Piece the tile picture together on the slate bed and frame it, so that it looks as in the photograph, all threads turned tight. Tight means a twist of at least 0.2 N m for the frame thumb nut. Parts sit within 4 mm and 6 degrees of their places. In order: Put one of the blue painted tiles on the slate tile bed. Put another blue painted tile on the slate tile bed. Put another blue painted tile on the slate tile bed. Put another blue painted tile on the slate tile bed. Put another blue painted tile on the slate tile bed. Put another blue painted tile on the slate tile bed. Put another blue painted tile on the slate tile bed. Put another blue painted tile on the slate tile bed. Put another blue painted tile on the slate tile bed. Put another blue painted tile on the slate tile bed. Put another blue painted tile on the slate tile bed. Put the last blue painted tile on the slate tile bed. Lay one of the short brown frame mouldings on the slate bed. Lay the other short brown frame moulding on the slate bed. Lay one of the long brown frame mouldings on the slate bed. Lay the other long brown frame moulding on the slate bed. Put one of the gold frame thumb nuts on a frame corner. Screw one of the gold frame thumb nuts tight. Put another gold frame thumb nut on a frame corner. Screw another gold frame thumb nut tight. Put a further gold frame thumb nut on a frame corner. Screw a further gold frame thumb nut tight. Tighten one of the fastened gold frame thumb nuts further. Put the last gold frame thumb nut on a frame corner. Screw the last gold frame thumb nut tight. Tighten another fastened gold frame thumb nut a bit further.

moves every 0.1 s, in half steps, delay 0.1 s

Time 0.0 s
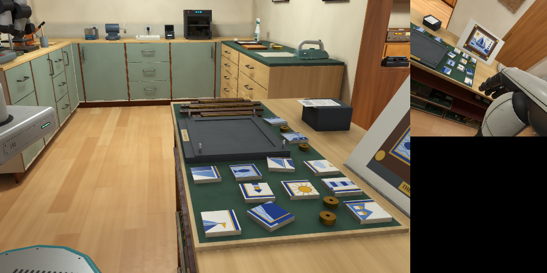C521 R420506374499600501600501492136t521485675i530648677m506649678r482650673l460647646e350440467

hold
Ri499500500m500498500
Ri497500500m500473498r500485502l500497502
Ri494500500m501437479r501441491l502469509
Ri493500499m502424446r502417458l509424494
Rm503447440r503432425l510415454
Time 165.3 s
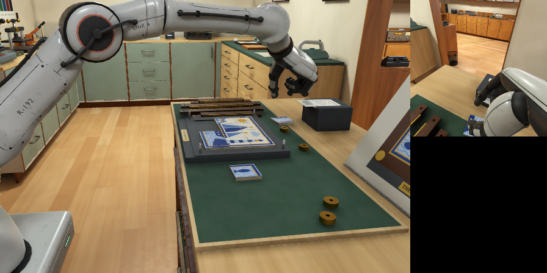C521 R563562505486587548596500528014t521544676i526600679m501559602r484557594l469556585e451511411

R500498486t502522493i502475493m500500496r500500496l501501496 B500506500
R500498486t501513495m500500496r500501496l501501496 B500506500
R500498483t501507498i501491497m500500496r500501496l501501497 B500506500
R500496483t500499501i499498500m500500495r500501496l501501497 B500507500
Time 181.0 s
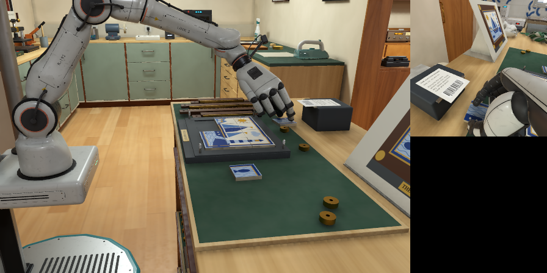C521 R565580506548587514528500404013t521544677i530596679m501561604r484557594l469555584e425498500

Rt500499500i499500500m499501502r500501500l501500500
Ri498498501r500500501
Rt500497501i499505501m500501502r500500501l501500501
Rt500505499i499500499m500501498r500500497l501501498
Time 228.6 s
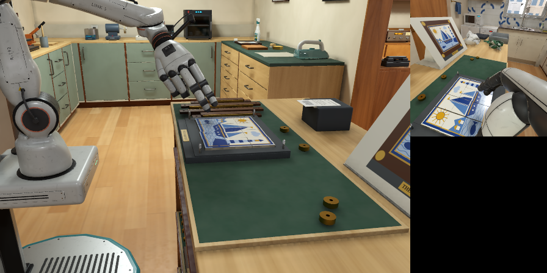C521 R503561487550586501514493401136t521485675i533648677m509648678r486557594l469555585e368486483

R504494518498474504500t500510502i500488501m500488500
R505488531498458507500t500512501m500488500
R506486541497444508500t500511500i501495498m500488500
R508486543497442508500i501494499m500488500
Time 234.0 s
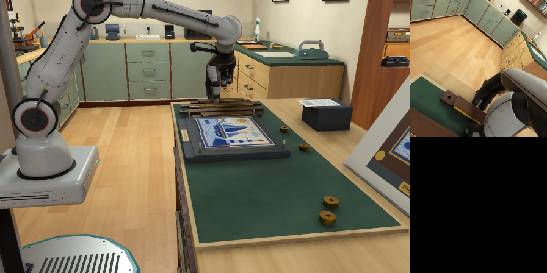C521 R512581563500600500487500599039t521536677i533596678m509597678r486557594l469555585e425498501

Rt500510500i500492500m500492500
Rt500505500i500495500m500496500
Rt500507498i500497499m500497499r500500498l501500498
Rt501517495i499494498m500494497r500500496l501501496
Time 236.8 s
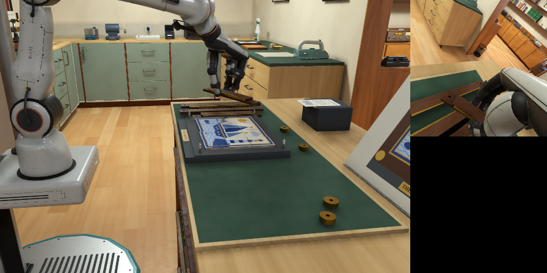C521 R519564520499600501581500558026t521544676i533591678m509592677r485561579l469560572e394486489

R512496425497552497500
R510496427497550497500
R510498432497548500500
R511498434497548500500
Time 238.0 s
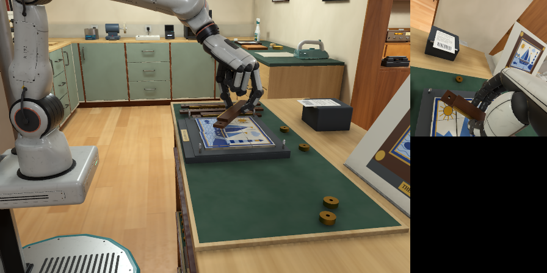C521 R526564476500600502588501453026t521544676i533591678m509592677r485561579l469560572e391486487

R516504404497568503500
R516506404497568503500
R515508406496568501500
R515510411496564501500
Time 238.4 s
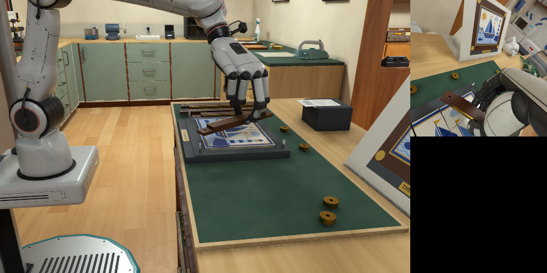C521 R529565455500600502555501416026t521544676i533591678m509592677r485561579l469560572e403488486

R515512417497560503500
R511510434497546503500
R507506455497532503500
R500500477496516501500
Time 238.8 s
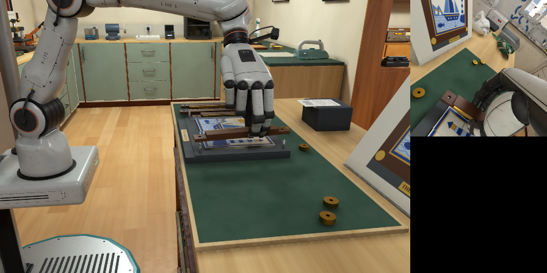C521 R532567439499600501516501401026t521544676i533591678m509592677r485561579l469560572e420495483

R499500493
R499498501499500501500
hold
hold
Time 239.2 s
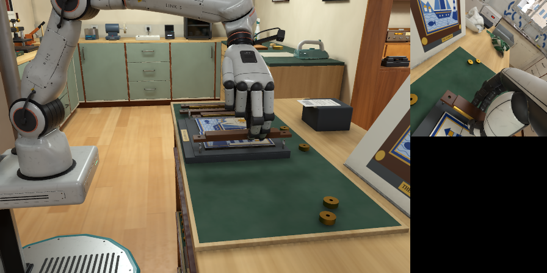C521 R532567438499600500514500401026t521544676i533591678m509592677r485561579l469560572e421495483

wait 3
R499498501
hold
hold
R497498500
hold
R499500501
R501504501
R501508501500498500500
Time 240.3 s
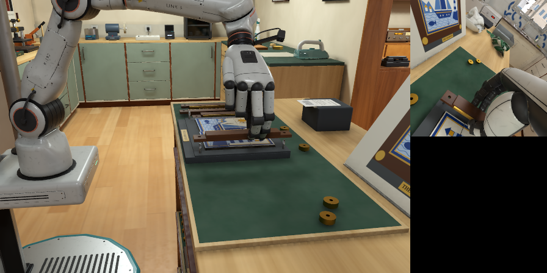C521 R532568438499600500514500401026t521544676i533591678m509592677r485561579l469560572e421495483

R499510501
R497508500
R500502500
R499500499
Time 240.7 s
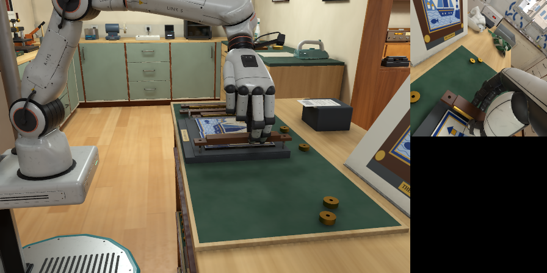C521 R533570438499600500515500401026t521544676i533591678m509592677r485561579l469560572e422496483

hold
R497500497
R496500498
hold
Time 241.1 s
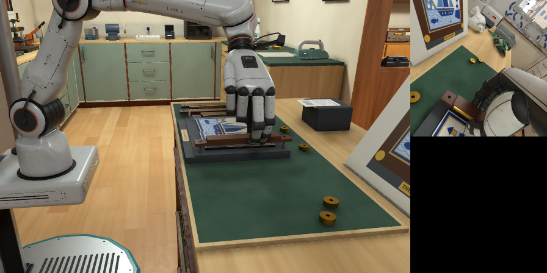C521 R533570438499600500515500401026t521544676i533591678m509592677r485561579l469560572e421496483

R497498503
R498500504
hold
R499500501
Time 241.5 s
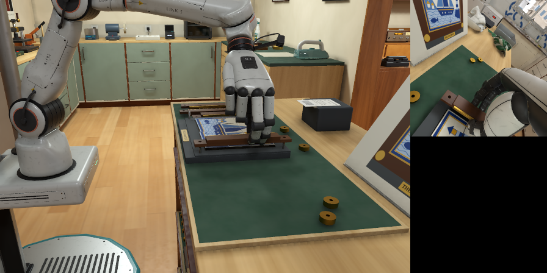C521 R533571438499600500514500401026t521544676i533591678m509592677r485561579l469560572e421495483

R500500500
R500502500
R497506500
R497506500
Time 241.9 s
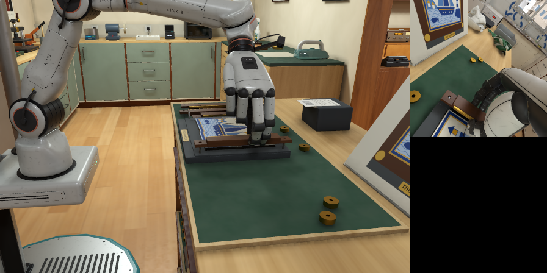C521 R533571438499600500514500401026t521544676i533591678m509592677r485561579l469560572e422496483

hold
R497498500
hold
hold
R499504499
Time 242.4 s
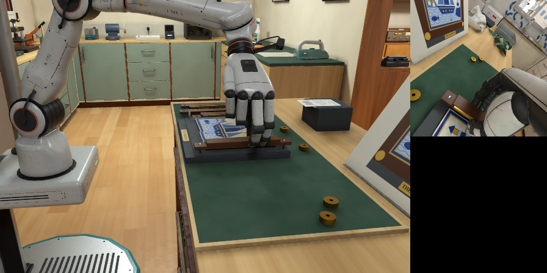C521 R533572438499600500515500401026t521544676i533591678m509592677r485561579l469560572e422496483

R499512499
R499514499
R499510499t502519494i499489497m500490496
Rt501507498i500496499m500497499
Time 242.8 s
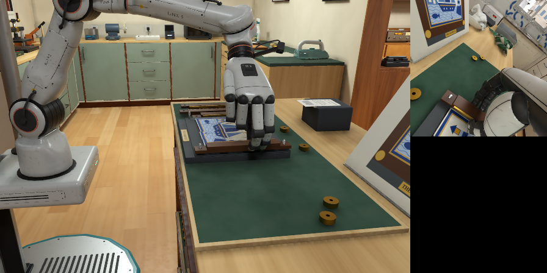C521 R533575438499600500514500401026t521544676i533591678m509592677r485561579l469560572e422496482

Rt500499500i500501500m500501500
Rt500499500
Rt500498500i500502500m500502500
Rt500498500i500502500m500502500
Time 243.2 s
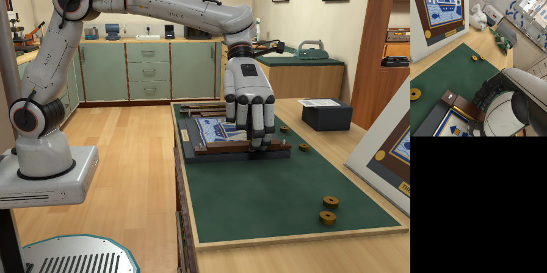C521 R533575438499600500514500401030t521542676i534593678m509594678r485561579l469560572e422496482

Rt500496500i500504500m500504500
Ri500502500m500502500
R497502500t500496501i499500500
R497498500t500496501i500499500m500499500
R497496500i500499500
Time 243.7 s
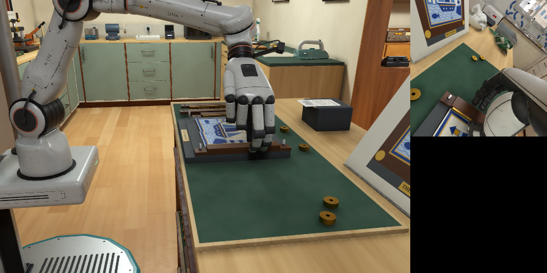C521 R533575438499600500514500401035t521540676i533596678m509597678r485561579l469560572e422496482

R499496501t500497500r501500500l499500500
Rt500499500
Rr501497504l501497503
R497498500i500501500m500501500r500496505l501499504
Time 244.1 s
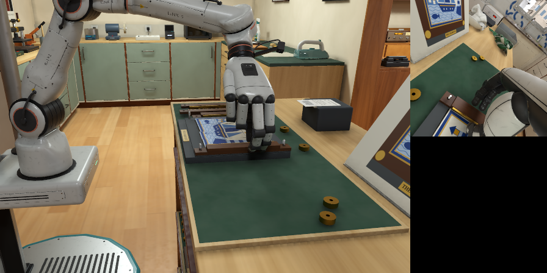C521 R533575438499600500515500401038t521537676i533595678m509596678r486561580l468560573e422496482

R497496500r499498509l501499506
R497490500r499499506l501499503
R497480500l502497505
R497468500r500500503l501498504
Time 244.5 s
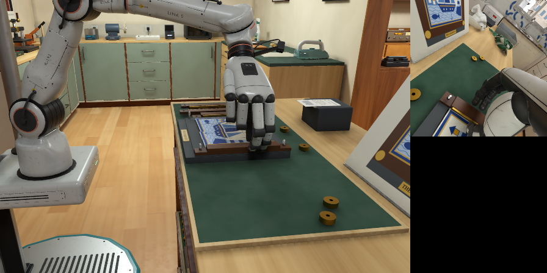C521 R533573438499600500515500401038t521537676i533596678m509597678r486558589l469557579e422496482

R497458506r500500503l501499505
R492466535501500499500r500500503
R486478572503500500500r500500503
R481486601504500502500t500499500
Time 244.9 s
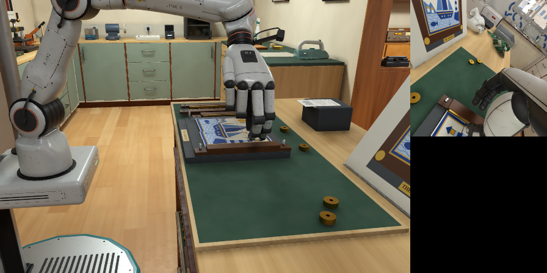C521 R532566443499600501514501401038t521537676i533596678m509597678r486557592l470555584e419494485

R479486617506500500500
R477490624506500500500
R477494624506500503500
R477498627507500502500
